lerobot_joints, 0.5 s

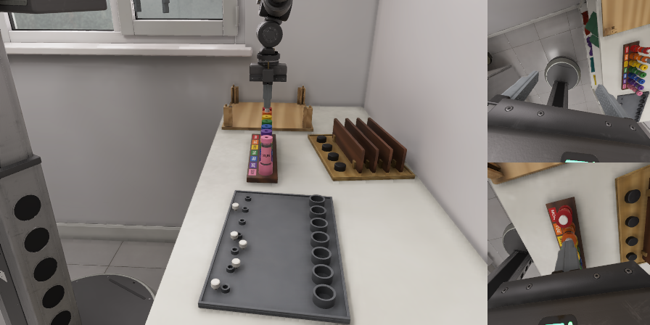R joints 70 45 -92 81 -71 -11 96, 523 -382 149, 0 0 -100, 48 -88 0, 0. L joints 133 -8 -134 106 -32 29 -157, 458 10 417, 0 0 -100, 0 -100 0, 110. Torso joints 908. Camera -478 -911 473, 77 47 -42, 52 -85 0
{"right_j1.pos": 69.9, "right_j2.pos": 45.0, "right_j3.pos": -92.2, "right_j4.pos": 81.3, "right_j5.pos": -71.4, "right_j6.pos": -11.4, "right_j7.pos": 96.3, "right_grip.pos": 0, "left_j1.pos": 133.0, "left_j2.pos": -7.9, "left_j3.pos": -133.6, "left_j4.pos": 106.4, "left_j5.pos": -32.2, "left_j6.pos": 29.1, "left_j7.pos": -157.5, "left_grip.pos": 100, "t1.pos": 907.6}

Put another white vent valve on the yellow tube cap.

{"right_j1.pos": 67.9, "right_j2.pos": 58.7, "right_j3.pos": -92.7, "right_j4.pos": 102.0, "right_j5.pos": -70.9, "right_j6.pos": -15.5, "right_j7.pos": 102.5, "right_grip.pos": 27, "left_j1.pos": 132.9, "left_j2.pos": -7.8, "left_j3.pos": -133.7, "left_j4.pos": 106.4, "left_j5.pos": -32.2, "left_j6.pos": 29.0, "left_j7.pos": -157.5, "left_grip.pos": 100, "t1.pos": 907.8}
